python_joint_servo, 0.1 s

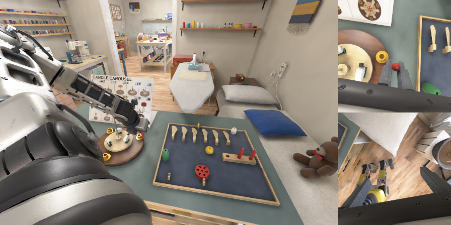R joints 161 65 -120 108 128 -115 44, 300 -320 454, 0 0 -100, 0 -100 0, 110. L joints 20 113 -63 122 43 -32 -93, 308 520 107, 41 27 -87, 55 -84 1, 13. Torso joints 417. Base. Head 50 34. Camera 97 68 539, 53 63 -56, 77 -64 0
right.servo_j([2.809, 1.142, -2.099, 1.891, 2.231, -2.010, 0.766])
right.gripper.move(0.110)
left.servo_j([0.341, 1.968, -1.099, 2.135, 0.751, -0.558, -1.631])
left.gripper.move(0.013)
torso.move(0.417)
base.move(0.000, 0.000, 0.000)
head.move(0.871, 0.593)

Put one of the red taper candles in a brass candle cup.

left.servo_j([0.346, 1.966, -1.104, 2.137, 0.741, -0.561, -1.622])
left.gripper.move(0.000)
